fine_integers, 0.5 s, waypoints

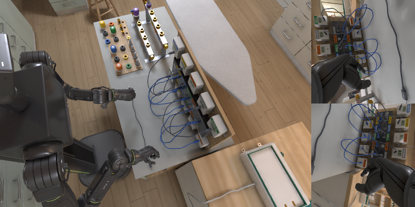R 416 -253 156, 46 -58 -67, 79 62 0, 12, tips 13 22 104, 13 56 106, 6 36 63, -8 34 56, -18 33 50. L 399 141 127, 46 58 -67, -79 61 -1, 12, tips 12 -22 104, 12 -57 105, 5 -36 62, -8 -34 55, -18 -33 50. Base. Camera 381 -347 1046, 13 38 -92, 95 -31 0
41620,-25325,15572,10324,21127,-4519,1200,1272,2166,10406,1289,5645,10567,566,3607,6259,-819,3396,5580,-1767,3259,5008,39861,14073,12737,-10377,21063,4522,1200,1245,-2191,10447,1249,-5681,10498,512,-3621,6204,-802,-3379,5548,-1777,-3295,5020,0,0,0

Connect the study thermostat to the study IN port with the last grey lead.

37946,-24652,7189,14221,19230,-6402,1240,1277,2182,10421,1325,5663,10506,562,3613,6273,-825,3327,5545,-1744,3259,5009,39417,21865,7586,-14397,19092,6433,1196,1246,-2126,10463,1258,-5663,10523,471,-3613,6237,-813,-3371,5477,-1761,-3297,5025,34,-20,0
